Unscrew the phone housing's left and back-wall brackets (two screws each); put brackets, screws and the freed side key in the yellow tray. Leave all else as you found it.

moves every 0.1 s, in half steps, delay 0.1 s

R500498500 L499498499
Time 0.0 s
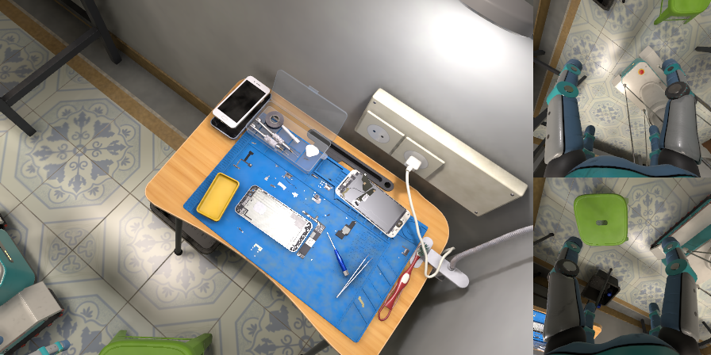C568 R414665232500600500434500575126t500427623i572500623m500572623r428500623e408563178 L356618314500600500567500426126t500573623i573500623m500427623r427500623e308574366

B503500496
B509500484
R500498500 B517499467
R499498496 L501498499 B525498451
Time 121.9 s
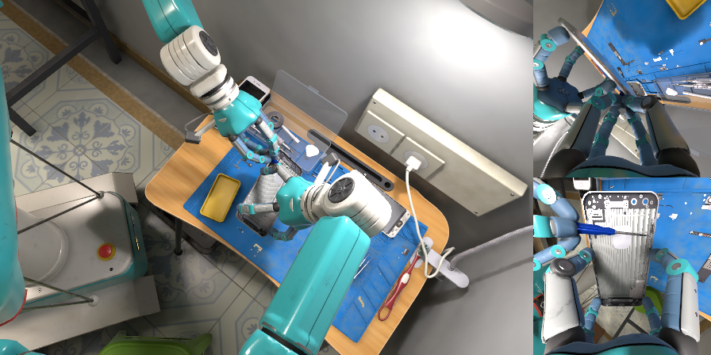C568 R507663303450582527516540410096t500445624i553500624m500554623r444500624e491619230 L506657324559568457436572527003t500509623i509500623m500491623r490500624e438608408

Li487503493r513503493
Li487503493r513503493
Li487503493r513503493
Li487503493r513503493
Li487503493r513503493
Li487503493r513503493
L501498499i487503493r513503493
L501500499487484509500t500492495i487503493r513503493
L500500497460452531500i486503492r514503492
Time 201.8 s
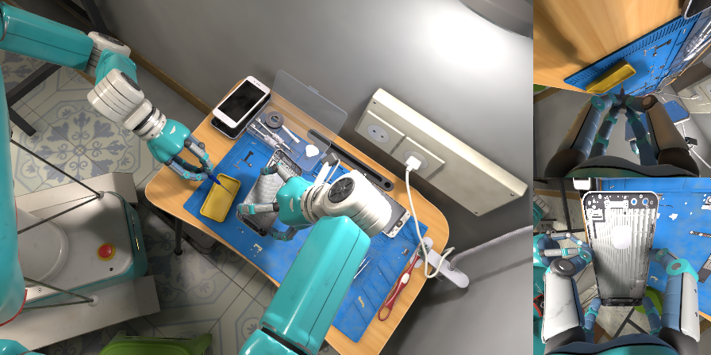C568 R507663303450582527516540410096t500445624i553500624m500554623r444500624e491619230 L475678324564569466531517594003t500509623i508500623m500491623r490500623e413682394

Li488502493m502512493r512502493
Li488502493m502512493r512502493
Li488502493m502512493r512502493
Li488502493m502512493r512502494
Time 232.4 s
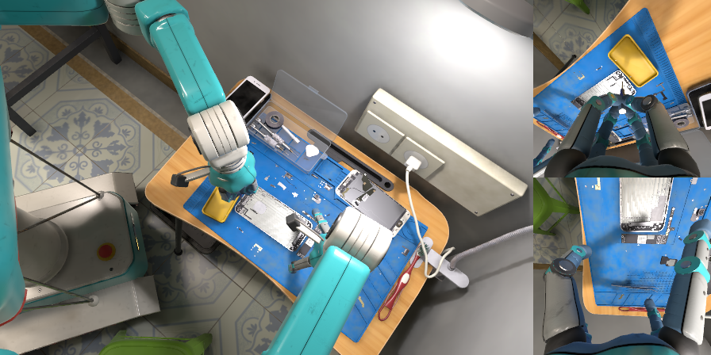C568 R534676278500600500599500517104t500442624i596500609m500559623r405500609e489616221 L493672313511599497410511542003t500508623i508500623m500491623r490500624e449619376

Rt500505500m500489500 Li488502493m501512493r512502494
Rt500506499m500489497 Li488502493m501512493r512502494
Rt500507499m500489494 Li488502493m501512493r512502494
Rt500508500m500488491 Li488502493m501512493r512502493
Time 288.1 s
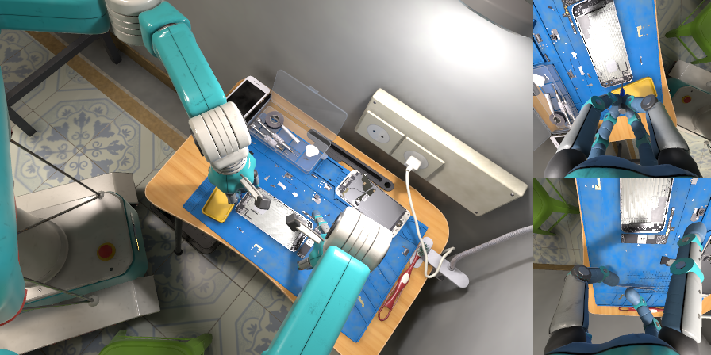C568 R534676278500600500599500517016t500485611i593500611m500514611r405500610e489616221 L493672313510600498479500402003t500508623i508500623m500492623r491500624e449624375

L501496501513616496500i483503490r518503489
L503496500510616496500i483503490r518503489
L503496500510616496500i483503490r518503489
L501498499513616496500i483503490r518503489
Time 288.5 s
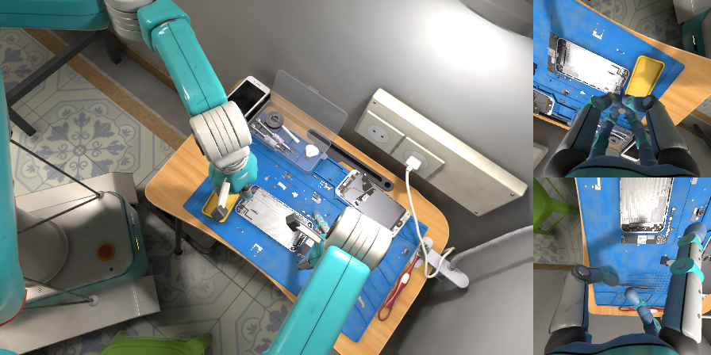C568 R534676278500600500599500517016t500485611i593500611m500514611r405500610e489616221 L493672314510599498413508452003t500508623i508500623m500492623r491500624e449622375

L500496497512610495500i483503490r518503489
L500496497509590498500i483503490r518503489
L501496499507564499500i483503490r518503489
L500498497504534499500t500491495i485503491m500514492r516503491
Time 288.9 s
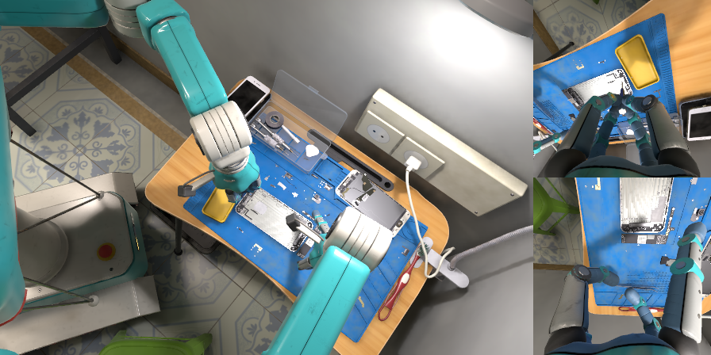C568 R534676278500600500599500517016t500485611i593500611m500514611r405500610e489616221 L494672314511599497404511527003t500508623i508500623m500492623r491500624e449620375

L499498499501512499500t500493496i488503493m500511494r513503493
Li488503493r513503493
Li488503493r513503493
Lt500492496i488503493r513503493
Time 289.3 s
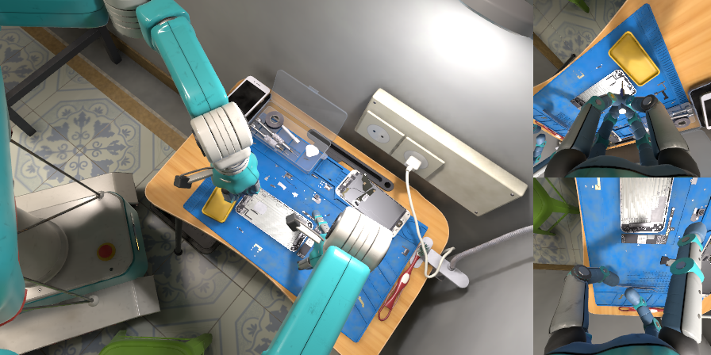C568 R534676278500600500599500517016t500485611i593500611m500514611r405500610e489616221 L494672313511599498410511542004t500509623i509500623m500492623r490500624e449620375

Li488503493r513503493
Li488503493r513503493
L497500500i488503493r513503493
L497504500i488503493r513503493
L499504499i488503493r513503493
L499504499i488503493r513503493
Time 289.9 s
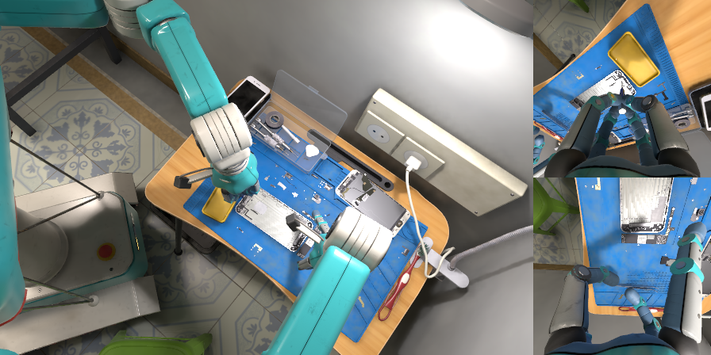C568 R534676278500600500599500517016t500485611i593500611m500514611r405500610e489616221 L494673313511599498410511542004t500509623i509500623m500492623r490500624e449620375

Li488503493r513503493
Li488503493r513503493
Lt500491495i486503492m500513492r515503491
Lt500492495i487503493m500512493r514503492
Lt500491495i485503492m500514492r516503491
Lt500490494i484503490m500515491r517503490
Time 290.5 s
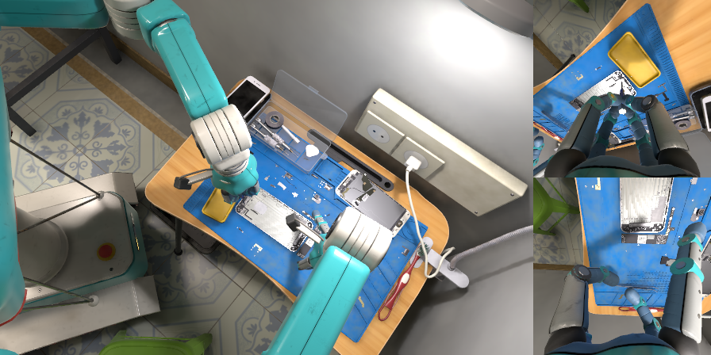C568 R534676278500600500599500517016t500485611i593500611m500514611r405500610e489616221 L494674313511599498410511542003t500508623i508500623m500492623r491500623e449621375

Lt500489494i483503490m500516490r518503489
L500500500i483503490r518503489
L500500500500492500500i483503490r518503489
L499500501496452501500i483503490r518503489
L499500501490406504500i483503490r518503489e499516501
L497500503487384504500i483503490r518503489
L496500501489380502500i483503490r518503489
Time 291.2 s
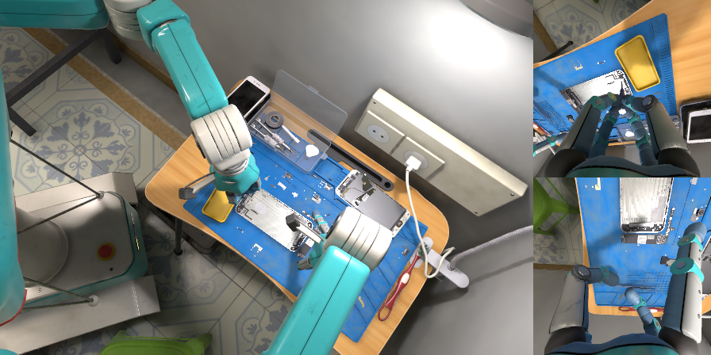C568 R534676278500600500599500517016t500485611i593500611m500514611r405500610e489616221 L494674313510599498401511508003t500508623i508500623m500492623r491500623e449622375

L496500501489378502500i483503490r518503490
L494500500487378504500i483503490r518503490
L494500500487378504500i483503490r518503489
L496500498488380505500i483503490r518503489
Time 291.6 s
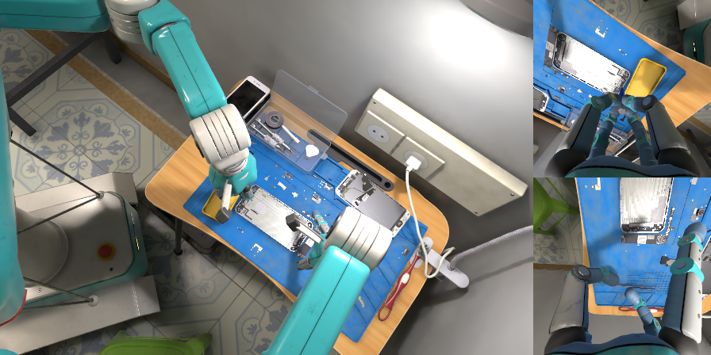C568 R534676278500600500599500517016t500485611i593500611m500514611r405500610e489616221 L493674314510599498431506428003t500508623i508500623m500492623r491500624e449624375

L497500497488380505500i483503490r518503489
L497500497487378504500i483503490r518503489e499520496
L497500497487378504500i483503490r518503489
L496500496488378505500i483503490r518503489
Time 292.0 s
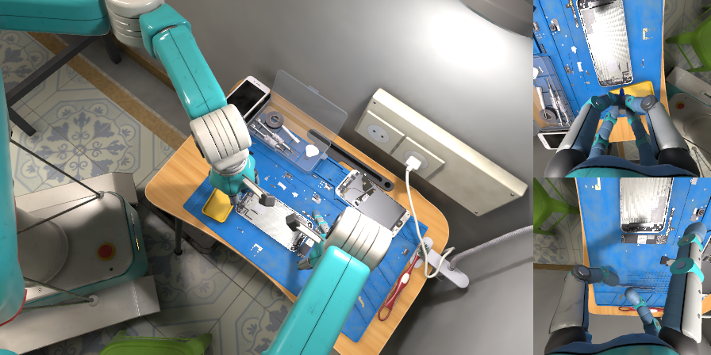C568 R534676278500600500599500517016t500485611i593500611m500514611r405500610e489616221 L492674313509600497512496401003t500508623i508500623m500492623r491500624e449627375

L499500496490378504500i483503490r518503489
L499498496490378504500i483503490r518503489
L500498497487380504500i483503490r518503489e497524494
L500500497487380504500i483503490r518503489
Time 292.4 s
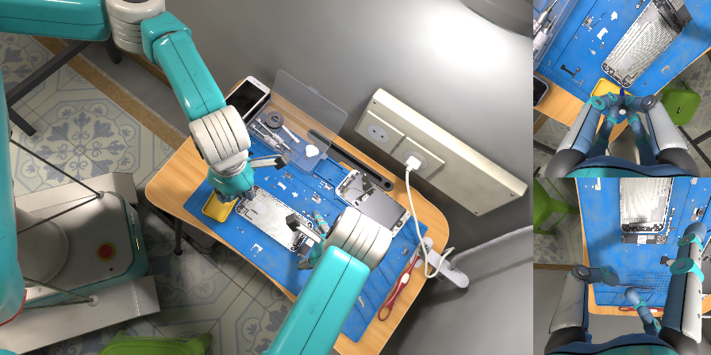C568 R534676278500600500599500517016t500485611i593500611m500514611r405500610e489616221 L492674313509600497585491448003t500508623i508500623m500492623r491500624e448629374

L500500497489380502500i483503490r518503489
L503498497490378504500i483503490r518503489
L504498499488380505500i483503490r518503489
L503500500487380504500i483503490r518503489
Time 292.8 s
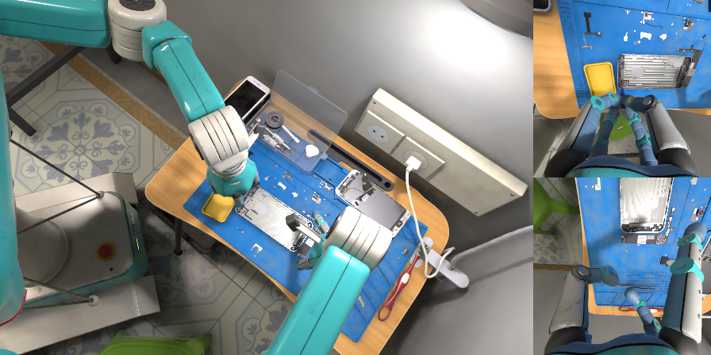C568 R534676278500600500599500517016t500485611i593500611m500514611r405500610e489616221 L493674312510599497594492533003t500508623i508500623m500492623r491500624e448633372

L500500500487380504500i483503490r518503489
L500498500490388504500i483503490r518503489e495524488
L503492500494428503500t500490494i483503490r518503489
L500486500499480501500i483503490r518503489
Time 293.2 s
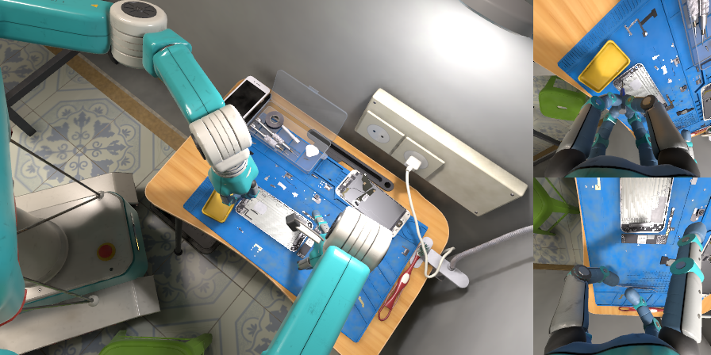C568 R534676278500600500599500517016t500485611i593500611m500514611r405500610e489616221 L493674312510599496536500593003t500508623i508500623m500492623r491500624e447637371

L497486500504542499500t500491495i485503492m500513493r516503491
L496492498510590496500t500492495i488503493m500511494r513503492
L496496498512612495500t500492496i488503493r513503493
L496496498510616496500i487503492m500512493r514503492
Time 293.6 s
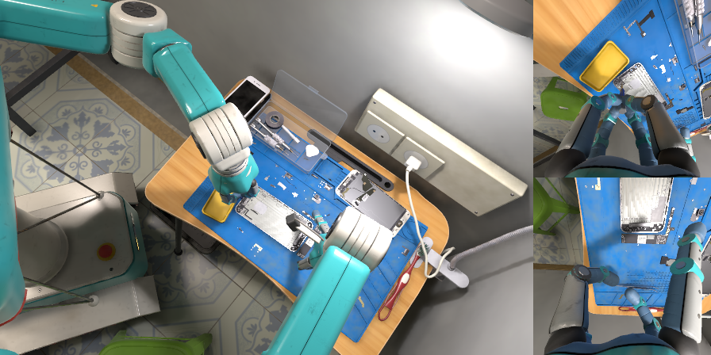C568 R534676278500600500599500517016t500485611i593500611m500514611r405500610e489616221 L493672312510599497554497584003t500508623i509500623m500491623r491500624e447635371

L496498501510616496500t500491495i485503491m500514492r516503491
L496498501510614496500t500490494i484503490m500515491r517503490
L497498503513614496500t500489494i483503490m500516490r518503489
L497496503513616496500i483503490r518503489
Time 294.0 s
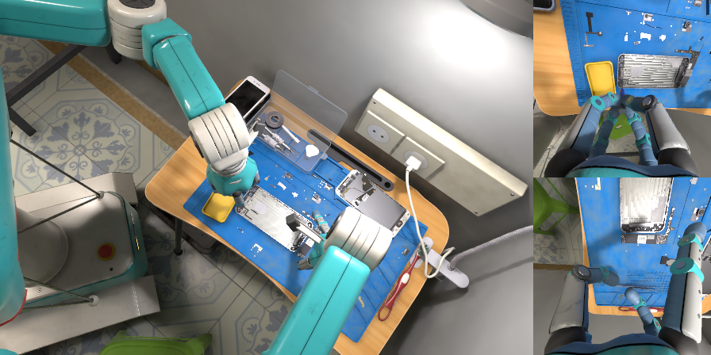C568 R534676278500600500599500517016t500485611i593500611m500514611r405500610e489616221 L492673312510599496599491514003t500508623i508500623m500491623r490500624e448632373

L497496503510616496500i483503490r518503489
L497498503510616496500i483503490r518503489
L498498504512616495500i483503490r518503489e501494504
L500496503512616495500i483503490r518503489
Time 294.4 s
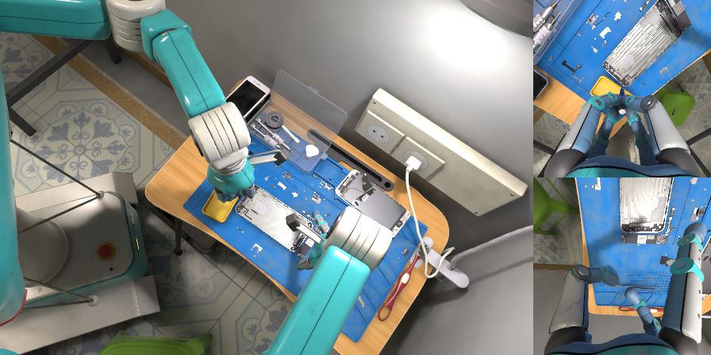C568 R534676278500600500599500517016t500485611i593500611m500514611r405500610e489616221 L492673313509600497575491435003t500508623i508500623m500492623r491500624e449628374

L500496503511614498500i483503490r518503489
L501496501511614498500i483503490r518503489
L501498501512616495500i483503490r518503489
L501498501512616495500i483503490r518503489
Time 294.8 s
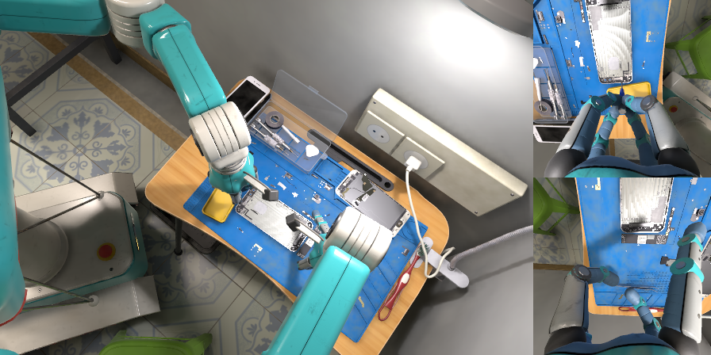C568 R534676278500600500599500517016t500485611i593500611m500514611r405500610e489616221 L492672313509600498500498400003t500508623i508500623m500492623r491500624e449625375

L501496501512616495500i483503490r518503489
L501496501511616498500i483503490r518503489
L503496500511616498500i483503490r518503489
L504496499512616495500i483503490r518503489
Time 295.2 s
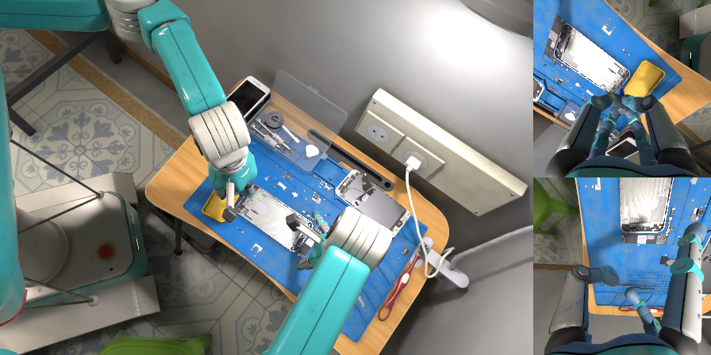C568 R534676278500600500599500517016t500485611i593500611m500514611r405500610e489616221 L493672314510599498425506434003t500508623i508500623m500492623r491500624e449623375

L501496499512614495500i483503490r518503489
L500496497511610498500i483503490r518503489
L500498497509590498500i483503490r518503489
L500498497506564497500i483503490r518503489
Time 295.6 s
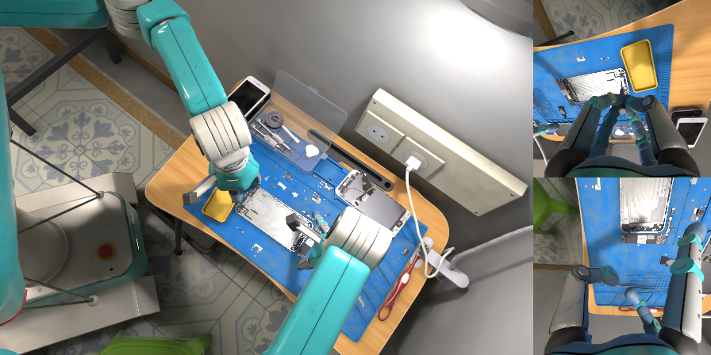C568 R534676278500600500599500517016t500485611i593500611m500514611r405500610e489616221 L494672314511599498401511512003t500508623i508500623m500492623r491500624e449621375

L500498500504536499500t500491495i485503492m500513493r516503491
L499496499t500492495i488502493m500511494r513502492
Li488502493r513502492
Li488502493r513502493
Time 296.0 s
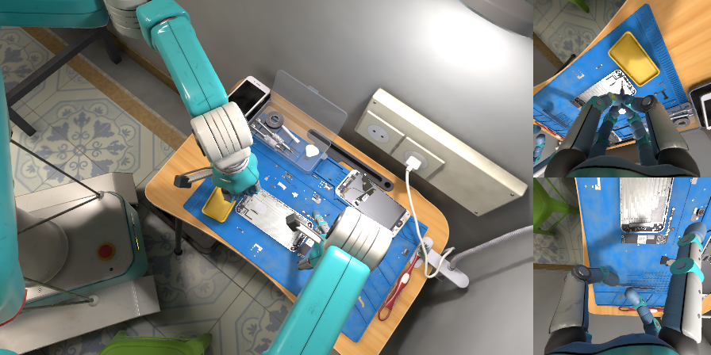C568 R534676278500600500599500517016t500485611i593500611m500514611r405500610e489616221 L494672313511599498410511542003t500508623i509500623m500491623r490500624e449620375

Li488502493r513502493
Li488502493r513502493
Li488502493r513502493
L500500500i488502493r513502493
L500504500i488502493r513502493
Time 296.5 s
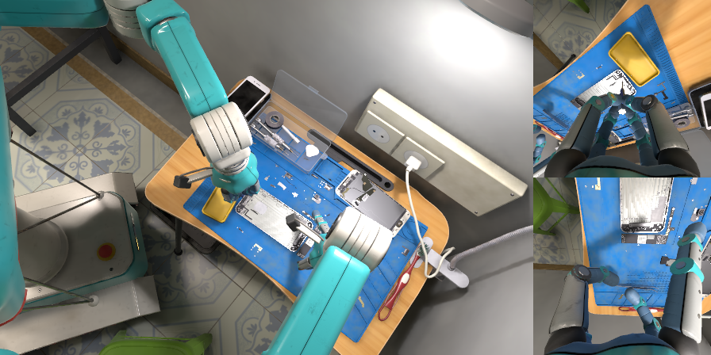C568 R534676278500600500599500517016t500485611i593500611m500514611r405500610e489616221 L494672313511599498410511542003t500508623i509500623m500491623r490500624e449620375

L499506499i488502493r513502493
L499504499i488502493r513502493
Li488502493r513502493
L499500501i488502493r513502493
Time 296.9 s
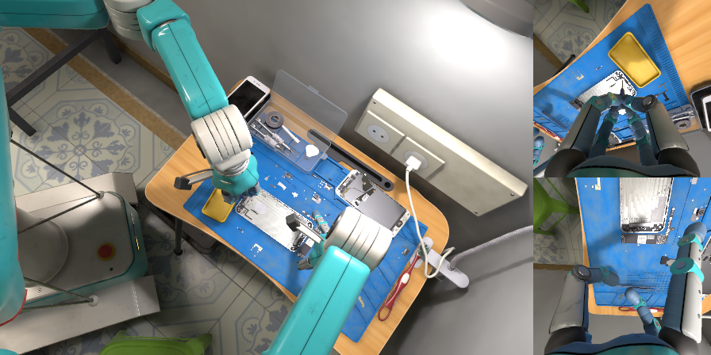C568 R534676278500600500599500517016t500485611i593500611m500514611r405500610e489616221 L494674313511599498410511542003t500508623i509500623m500491623r490500624e449621375

Lt500493496i488502493r513502493
Lt500492496i487502493m500512493r514502492
Lt500491495i485502492m500514492r516502491
Lt500490495i484503491m500516491r517503490
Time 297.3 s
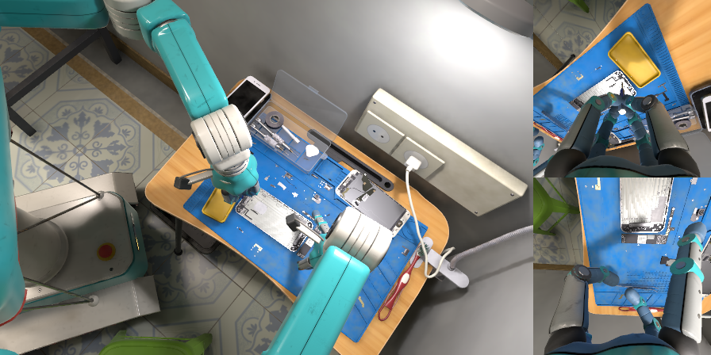C568 R534676278500600500599500517016t500485611i593500611m500514611r405500610e489616221 L494674313511599498410511542003t500508623i508500623m500492623r490500623e449621375

Lt500489494i483503490m500516490r518503489
Li483503490r518503489
L500500500500492500500i483503490r518503489
L499500501496450501500i483503490r518503489
L497500503491406502500i483503490r518503489e499516501
L497500503487384504500i483503490r518503490
L496500501487380504500i483503490r518503490
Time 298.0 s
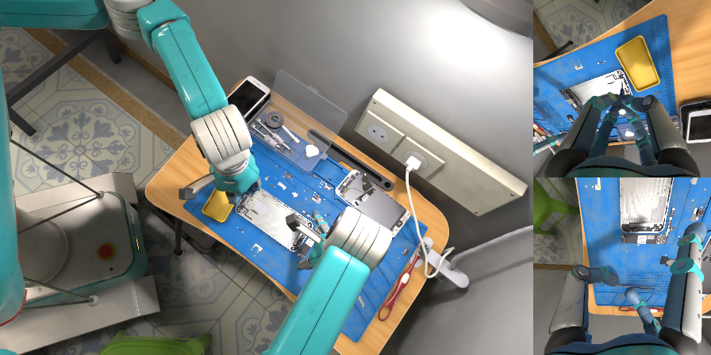C568 R534676278500600500599500517016t500485611i593500611m500514611r405500610e489616221 L494674313511599498401511508003t500508623i508500623m500492623r490500623e449622375

L496500501487378504500i483503490r518503490
L496500501489378502500i483503490r518503489
L497500500488378505500i483503490r518503489
L496500498488378505500i483503490r518503489
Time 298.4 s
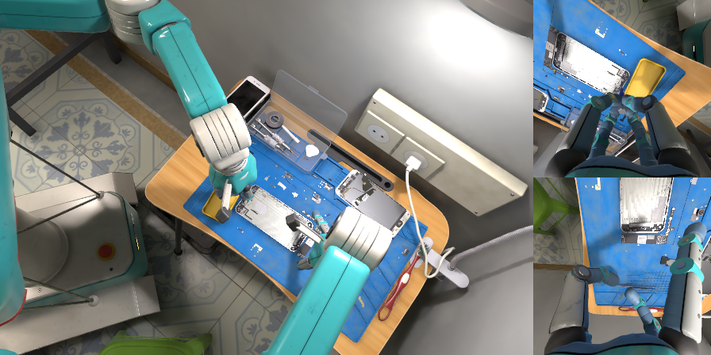C568 R534676278500600500599500517016t500485611i593500611m500514611r405500610e489616221 L493674314510599498431506428003t500508623i508500623m500492623r491500624e449624375

L496500498487378504500i483503490r518503489
L494500497489378502500i483503490r518503489e499522496
L497500497490380504500i483502490r518503489
L497500494487380504500i483502490r518502489
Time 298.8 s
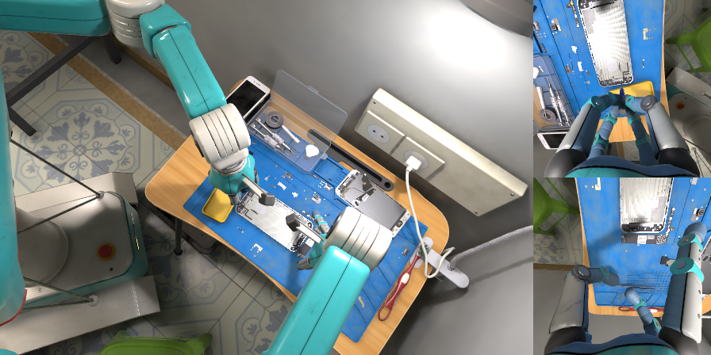C568 R534676278500600500599500517016t500485611i593500611m500514611r405500610e489616221 L492674313510600498513496401003t500508623i508500623m500492623r491500624e449627375

L499500496487378504500i483502490r518502489
L500500497487378504500i483502490r518502489
L500500497488378505500i483502490r518502489
L500500497488378505500i483502490r518502489
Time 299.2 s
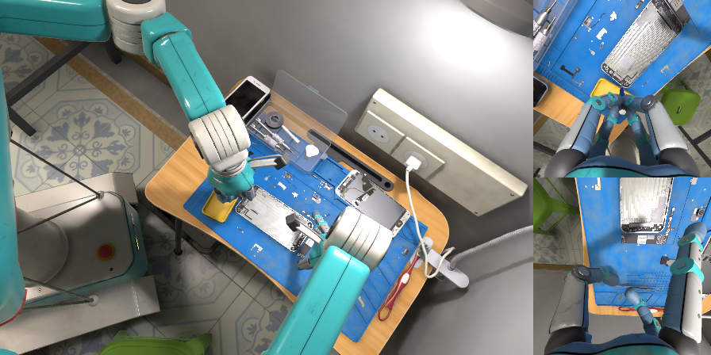C568 R534676278500600500599500517016t500485611i593500611m500514611r405500610e489616221 L492674313510599497584490447003t500508623i508500623m500492623r491500624e448630374

L500500497488378505500i483502490r518502489e496524490
L501498499487378504500i483502490r518502489
L501500499489378502500i483502490r518502489
L503500497490380504500i483502490r518502489
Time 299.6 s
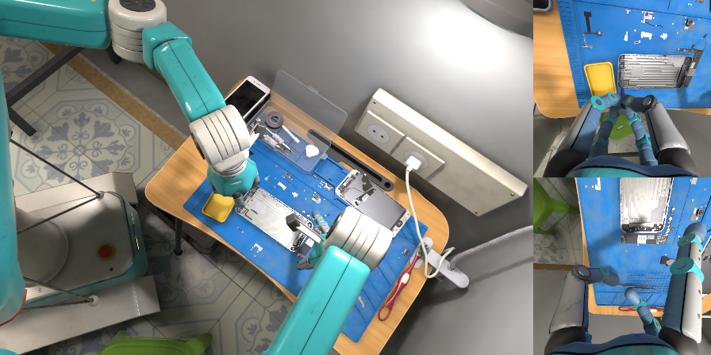C568 R534676278500600500599500517016t500485611i593500611m500514611r405500610e489616221 L493674312510599496594492533003t500508623i508500623m500492623r491500624e448634373

L501500499488380505500i483502490r518502489
L501498501487386504500i483502490r518502489
L501492501493426501500i483502490r518502489
L500486500499480501500i483502490r518502489
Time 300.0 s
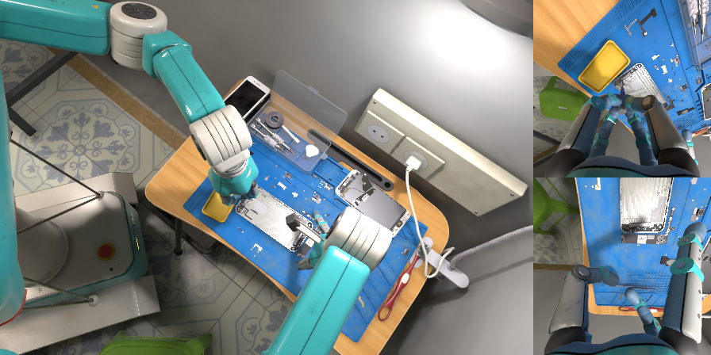C568 R534676278500600500599500517016t500485611i593500611m500514611r405500610e489616221 L493674312511599496536500593003t500508623i508500623m500492623r491500624e447637371

L497486500504542499500t500491495i486502492m500514493r515502491e507476507
L497494500509590498500t500493496i488502493m500511494r513502493
L496496498510610496500i488502493r513502493
L494496500512614495500t500492495i487502492m500512493r514502492
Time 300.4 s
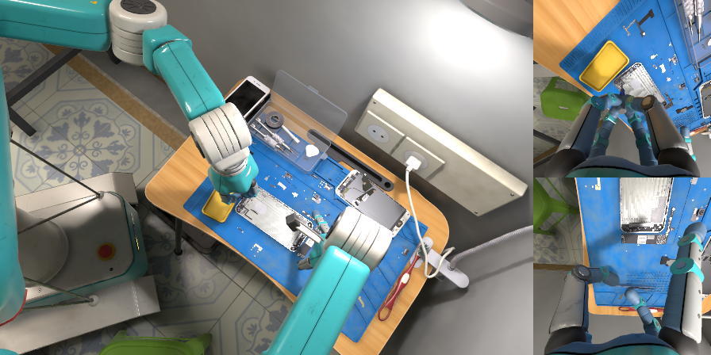C568 R534676278500600500599500517016t500485611i593500611m500514611r405500610e489616221 L493672312510599496555497584003t500508623i509500623m500491623r490500624e448634372

L496496501512616495500t500491495i485502491m500514492r516502491
L496498501511616498500t500490494i484502490m500516490r517502489
L496498501513616496500i483502490m500517490r518502489
L497498503512614495500i483502490r518502489
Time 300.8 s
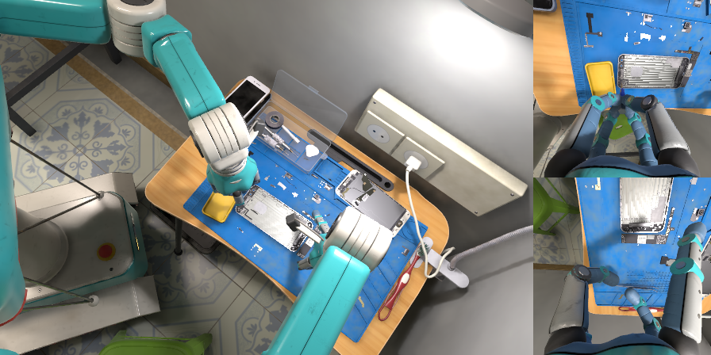C568 R534676278500600500599500517016t500485611i593500611m500514611r405500610e489616221 L492672312509599496599491514003t500508623i508500623m500491623r491500624e448630373

L497496503510614496500i483502490r518502489
L497496503511616498500i483502490r518502489
L500498503513616496500i483502490r518502489
L500498503512616495500i483502490r518502489
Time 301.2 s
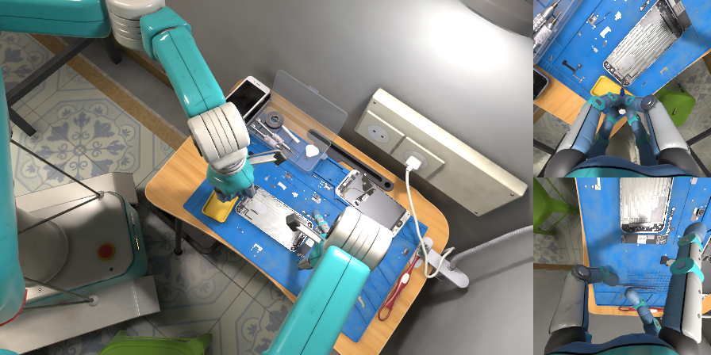C568 R534676278500600500599500517016t500485611i593500611m500514611r405500610e489616221 L492672313509600497575491435003t500508623i508500623m500492623r491500623e449627375

L500496503510616496500i483502490r518502489
L500496503510616496500i483502490r518502489
L503498503512614495500i483502490r518502489
L501496501513614496500i483502490r518502489
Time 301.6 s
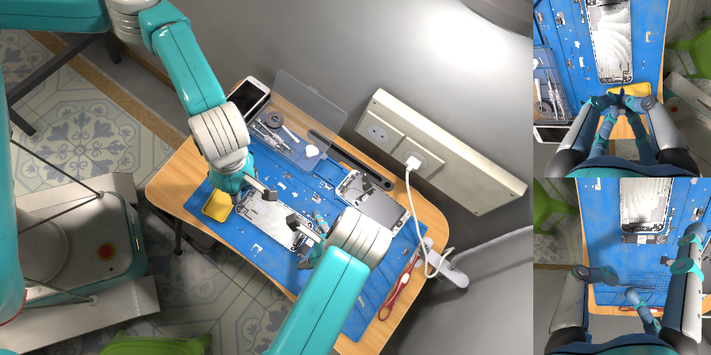C568 R534676278500600500599500517016t500485611i593500611m500514611r405500610e489616221 L492673313509600498500498400003t500508623i508500623m500492623r491500623e449624375

L503496500513616496500i483502490r518502489
L503496500511616498500i483502490r518502489
L503496500511616498500i483502490r518502489
L501496499510616496500i483502490r518502489
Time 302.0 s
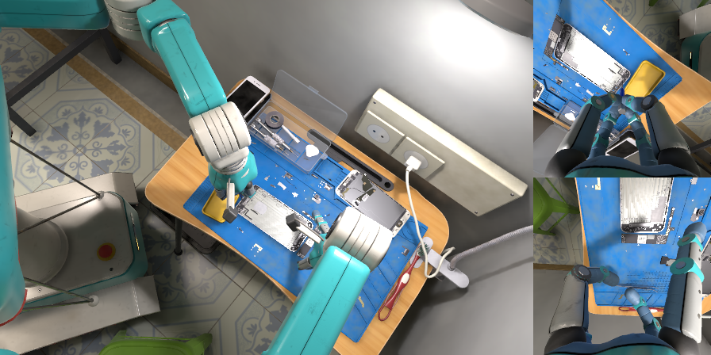C568 R534676278500600500599500517016t500485611i593500611m500514611r405500610e489616221 L493672314510599498425506434003t500508623i508500623m500492623r491500623e449622375

L501498499510616496500i483502490r518502490
L500498497512612495500i483502490m501516490r518502490
L500496497510590496500i483502490m501516490r518502489
L500496497507564499500i483502490m501516490r518502489
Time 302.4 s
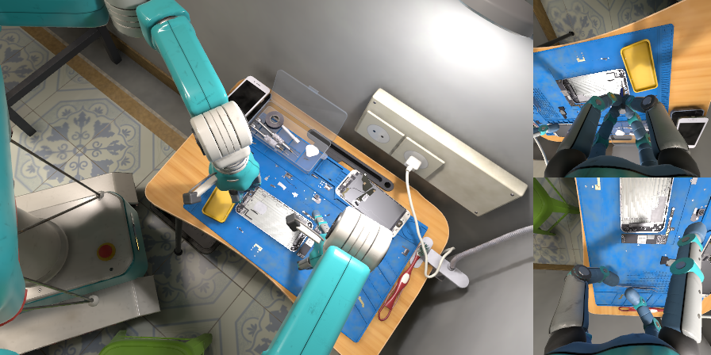C568 R534676278500600500599500517016t500485611i593500611m500514611r405500610e489616221 L494672313511599498401511513003t500508623i508500623m500492623r491500624e449620375

L499496499503534500500t500491495i485502491m501514492r515502491
L499498499501512499500t500493496i488502493m501511494r513502493
Li488502493m501511494r513502493
Li488502493m501511494r513502493
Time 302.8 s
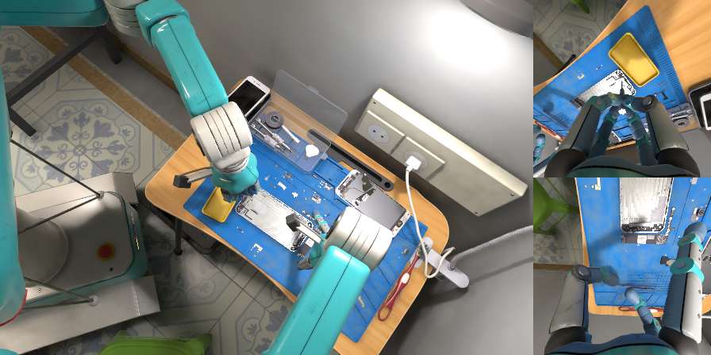C568 R534676278500600500599500517016t500485611i593500611m500514611r405500610e489616221 L494672313511599498410511542003t500508623i509500623m500491623r491500624e449619375

Li487502493m501511494r513502493
Li487502493m501511494r513502493
Li487502493m501511494r513502493
L500498500i487502493m501511494r513502493
L500502500i487502493m501511494r513502493
L500504500i487502493m501511494r513502493
L500504500i487502493m501511494r513502493
